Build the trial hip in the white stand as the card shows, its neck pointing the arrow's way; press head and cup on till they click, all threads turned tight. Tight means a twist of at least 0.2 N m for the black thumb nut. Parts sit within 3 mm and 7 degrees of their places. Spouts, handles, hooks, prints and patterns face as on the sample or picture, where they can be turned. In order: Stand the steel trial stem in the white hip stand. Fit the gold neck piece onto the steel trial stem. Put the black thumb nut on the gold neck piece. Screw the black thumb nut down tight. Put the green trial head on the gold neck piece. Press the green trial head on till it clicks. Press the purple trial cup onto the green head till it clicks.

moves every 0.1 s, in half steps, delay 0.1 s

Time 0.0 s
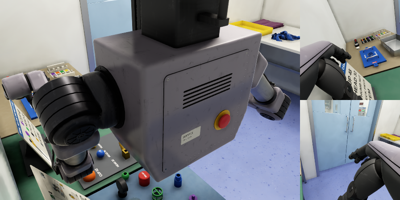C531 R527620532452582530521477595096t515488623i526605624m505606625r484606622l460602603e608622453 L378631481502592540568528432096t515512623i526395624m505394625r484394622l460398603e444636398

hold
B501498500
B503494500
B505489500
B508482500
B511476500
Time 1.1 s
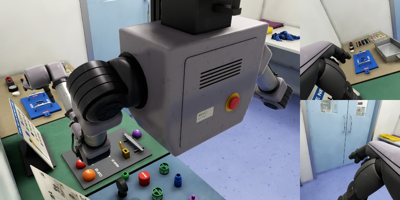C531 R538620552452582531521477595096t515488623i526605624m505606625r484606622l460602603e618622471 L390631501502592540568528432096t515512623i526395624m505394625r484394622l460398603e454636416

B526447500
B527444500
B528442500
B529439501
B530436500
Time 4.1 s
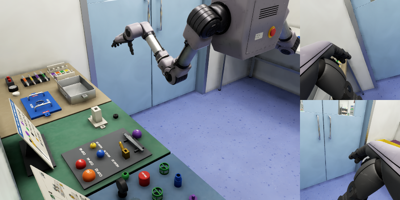C531 R609620687451582529518477596096t515488623i526605624m505606625r484606622l460602603e693622610 L462631631500592540571528435096t515512623i526395624m505394625r484394622l460398603e531636551

B500500535
B500500541
B500500547
B500500554
B500500560
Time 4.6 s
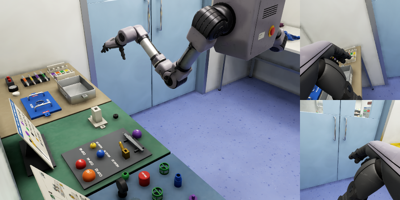C531 R586620687447582521503477597096t515488623i526605624m505606625r484606622l460602603e682622622 L449631609495592539579528446096t515512623i526395624m505394625r484394622l460398603e529636541

B500500564
B500500569
B500500573
B500500576
B500500578
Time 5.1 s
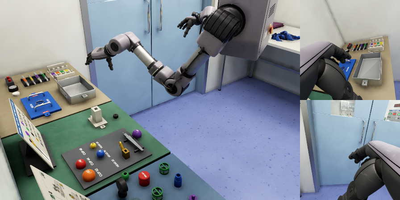C531 R548620678444582507479477595096t515488623i526605624m505606625r484606622l460602603e658622639 L435631569485592537590528468096t515512623i526395624m505394625r484394622l460398603e530636523

B500500581
B500500584
B500500585
B500500586
B500500585
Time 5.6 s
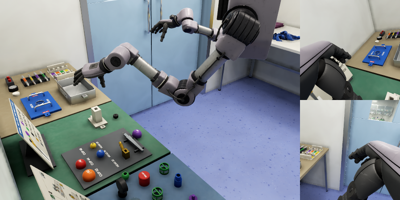C531 R506620655444582490451477584096t515488623i526605624m505606625r484606622l460602603e623622651 L433631516474592530596528497096t515512623i526395624m505394625r484394622l460398603e537636502

B500500585
B500500585
B500500582
B500500580
B500500579
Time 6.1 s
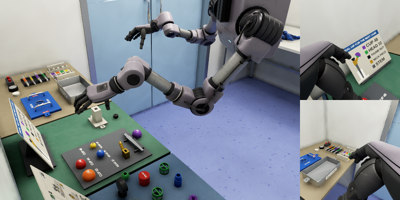C531 R474620620450582473427477565096t515488623i526605624m505606625r484606622l460602603e586622652 L446631465466592521592528527096t515512623i526395624m505394625r484394622l460398603e550636483

B500500577
B500500570
B500500567
B500500563
B500500557
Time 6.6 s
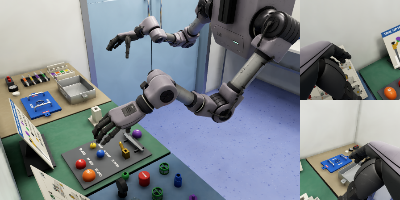C531 R456620583459582461413477543096t515488623i526605624m505606625r484606622l460602603e555622643 L471631426462592511582528550096t515512623i526395624m505394625r484394622l460398603e566636471

B500500553
B500500545
B500500540
B500500532
B500500526
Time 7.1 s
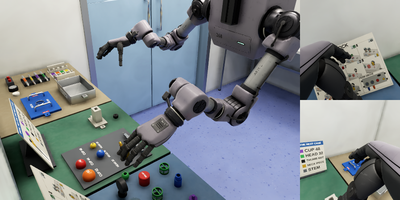C531 R450620556467582454406477527096t515488623i526605624m505606625r484606622l460602603e535622633 L491631405461592504572528564096t515512623i526395624m505394625r484394622l460398603e578636465

B500500520
B500500512
B500500505
hold
hold
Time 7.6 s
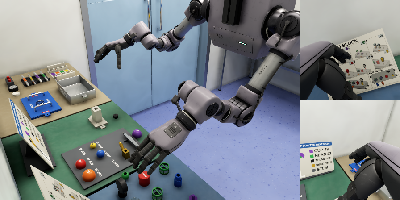C531 R449620549469582453405477522096t515488623i526605624m505606625r484606622l460602603e529622628 L498631400460592502568528567096t515512623i526395624m505394625r484394622l460398603e583636464

hold
Rr501494501l500499500
Rr503467498l504482506
Rr505439474l510452499
Rr504447453l512440473
Rr501473451l508460454
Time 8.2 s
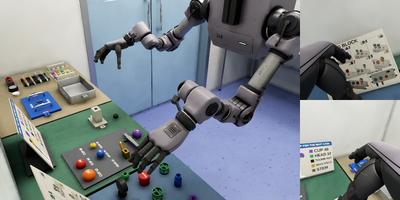C531 R449620549469582453405477522096t515488623i526605624m505606625r487568617l465578609e529622629 L498631400461592502569528567096t515512623i526395624m505394625r484394622l460398603e582636464

Rr500494471l502486460
hold
Rr500499496l500500494
R502504498500498500500
R504512492500496498500r500500499
